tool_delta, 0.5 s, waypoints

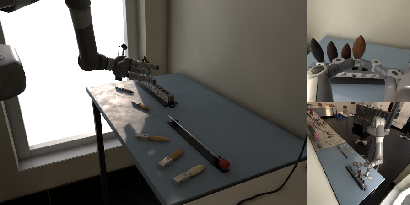R -32 400 1288, 91 29 29, 34 -16 -93, 12, tips 0 -22 158, 30 125 157, 0 14 160, -30 123 158. Camera 500, -1 40 92, 100 2 0

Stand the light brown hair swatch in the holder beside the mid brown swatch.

R483496503499500500488t500509496i500501500m500487492r500502498
